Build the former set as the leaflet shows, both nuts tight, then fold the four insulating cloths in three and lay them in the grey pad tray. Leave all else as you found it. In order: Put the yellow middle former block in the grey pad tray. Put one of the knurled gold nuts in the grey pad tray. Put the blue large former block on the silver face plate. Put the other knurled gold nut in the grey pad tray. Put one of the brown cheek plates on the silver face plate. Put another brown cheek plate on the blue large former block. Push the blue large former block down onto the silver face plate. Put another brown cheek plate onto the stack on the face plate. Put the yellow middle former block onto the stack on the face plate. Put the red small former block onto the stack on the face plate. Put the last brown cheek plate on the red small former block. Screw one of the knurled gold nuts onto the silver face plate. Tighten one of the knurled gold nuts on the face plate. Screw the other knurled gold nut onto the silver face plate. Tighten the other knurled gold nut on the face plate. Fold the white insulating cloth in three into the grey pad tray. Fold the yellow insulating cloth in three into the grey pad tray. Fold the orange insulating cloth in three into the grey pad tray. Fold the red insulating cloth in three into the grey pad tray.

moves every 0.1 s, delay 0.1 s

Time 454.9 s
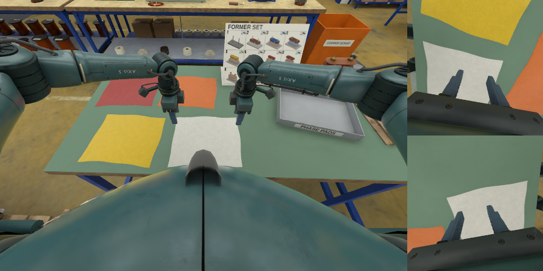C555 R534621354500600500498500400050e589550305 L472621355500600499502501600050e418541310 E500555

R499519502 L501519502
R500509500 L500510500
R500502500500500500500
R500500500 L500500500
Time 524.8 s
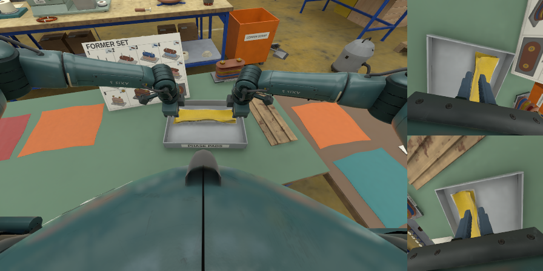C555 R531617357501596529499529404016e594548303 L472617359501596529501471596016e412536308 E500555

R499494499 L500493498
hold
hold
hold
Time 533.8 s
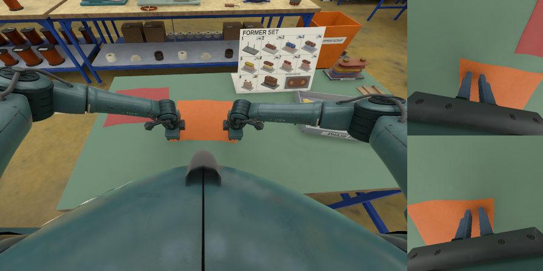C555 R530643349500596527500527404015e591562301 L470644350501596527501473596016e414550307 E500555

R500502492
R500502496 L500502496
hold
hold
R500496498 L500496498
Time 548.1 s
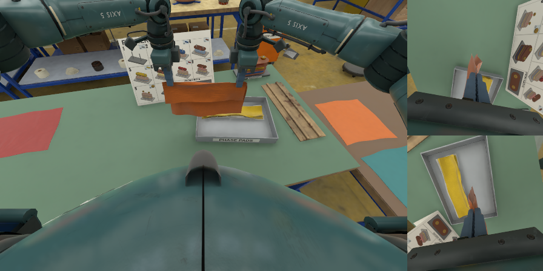C555 R530586362500600500496500400002e582535308 L471586364500600500504500600001e417525309 E500555

B506471493
B506472493
B505473493
B505475494
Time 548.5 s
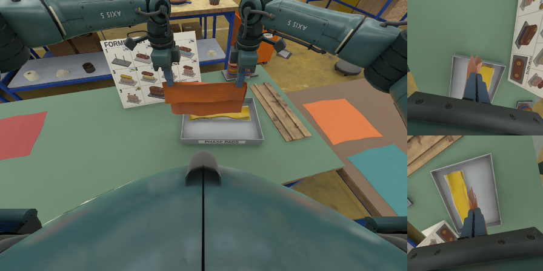C555 R530586362500600500496500400002e582535309 L471586364500600500504500600001e418525309 E500555

B504477495
B504480495
B504482496
B503485497
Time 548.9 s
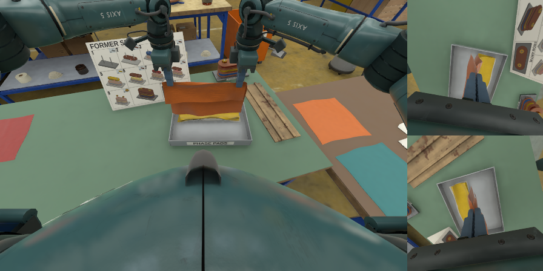C555 R530586362500600500496500400002e583535309 L471586364500600500504500600001e418525309 E500555

B502487497
B502490497
B502492498
B501495499
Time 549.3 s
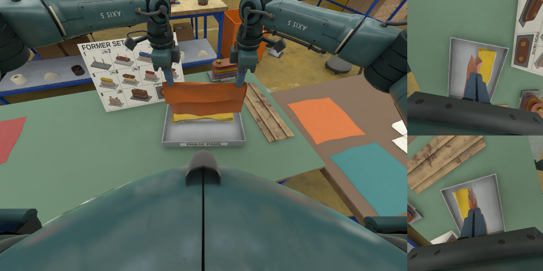C555 R530586362500600500496500400002e583535309 L471586364500600500504500600001e419525310 E500555

B501497499
hold
hold
hold
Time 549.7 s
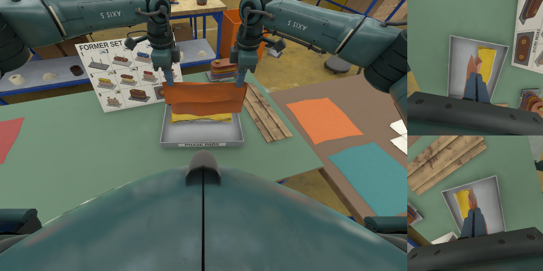C555 R530586362500600500496500400002e584535309 L471586364500600500504500600001e419525310 E500555

hold
hold
hold
hold
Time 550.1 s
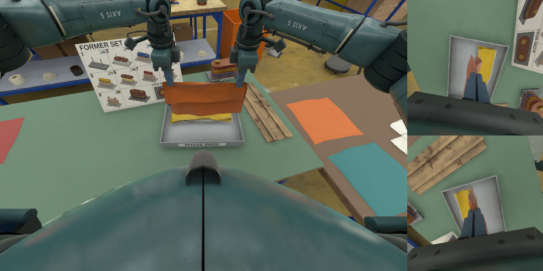C555 R530586362500600500496500400002e584535309 L471586364500600500504500600001e419525310 E500555

L500500500
hold
hold
hold
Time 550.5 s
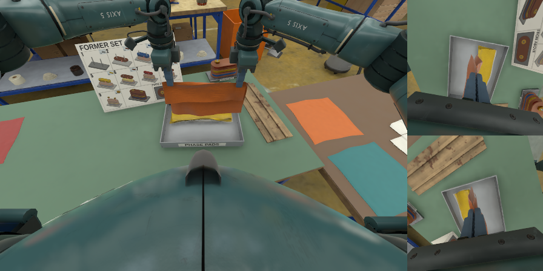C555 R530586362500600500496500400002e584535309 L471586364500600500504500600001e419525310 E500555

hold
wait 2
R499503502 L499504501500499500500
R498507504500499500500 L497508502
R496512507500498500500 L496512503500498500500
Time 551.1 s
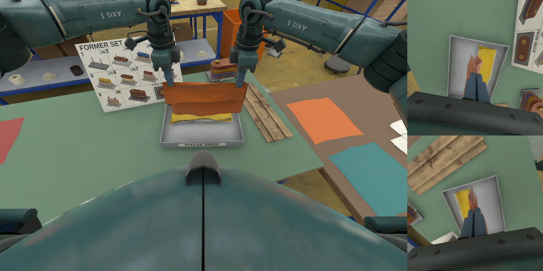C555 R530586362500600500496500400002e584535309 L471587364500600500503500600001e419525310 E500555

R495514508500498500500 L495514504500497500500
R496514508500497500500 L495516504500497500500
R496514508 L496516503500498500500
R497516505500499500500 L497516500
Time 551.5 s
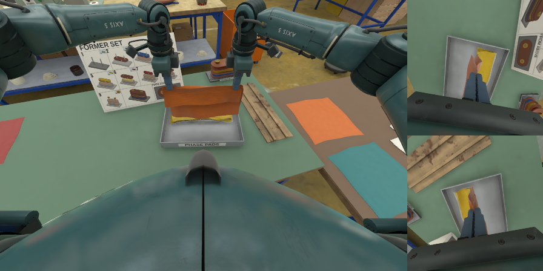C555 R528591365500600500499500400002e580538310 L469592365500600500500500600001e419528310 E500555

R498516500 L498516497
R499516497501499500500 L499516495
R500516494 L500515494
R501514491499500500500 L500514491
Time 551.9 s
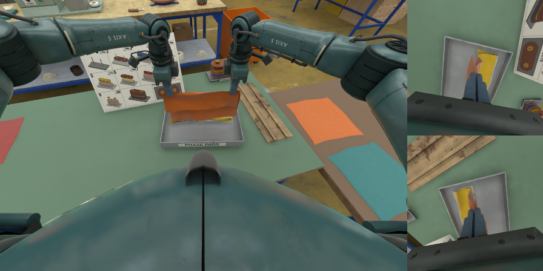C555 R527599366500600500502500400002e579541310 L468600365500600500499500600001e418531310 E500555

R501512490 L500512489499500500500
R500511487499500500500 L500509487498499500500
R500510485498500499500 L500508485498500500500
R501509484497500499500 L500509484498500500500
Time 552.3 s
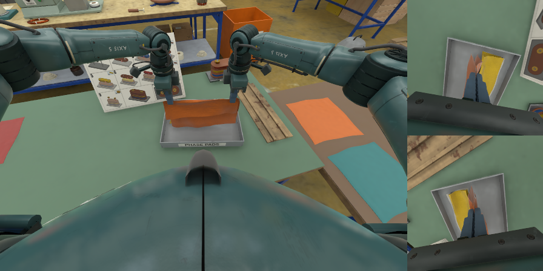C555 R527605361500600499502499400002e581544309 L468606360500600499498501600001e416534309 E500555

R501508484497500500500 L500509485498500500500
R501509485 L500509485498500500500
R500510486498500500500 L500510486498500500500
R500511486 L500511486498500500500
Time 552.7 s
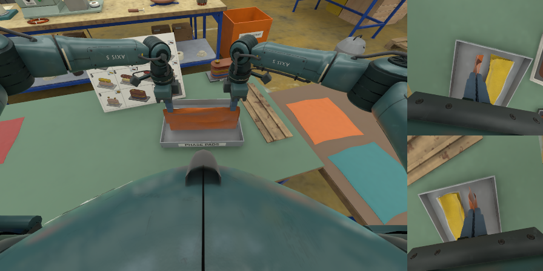C555 R527609354500600496502496400002e584546308 L468610353500600496498504600001e413535308 E500555

R500512486498500500500 L500512487498500500500
R500512487 L500512488498500500500
R500512488499500500500 L500512488
R501513487498500500500 L501512487499500500500
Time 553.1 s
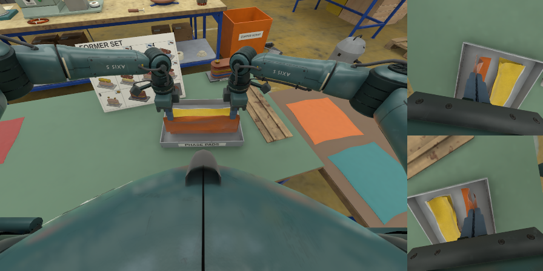C555 R527614348500600493502493400002e587549306 L468615347500600493498507600001e411537307 E500555

R501513486 L500512487498500500500
R500512487498500500500 L500512488
R500512488 L500511488499500500500
R500510490 L500509490499500500500
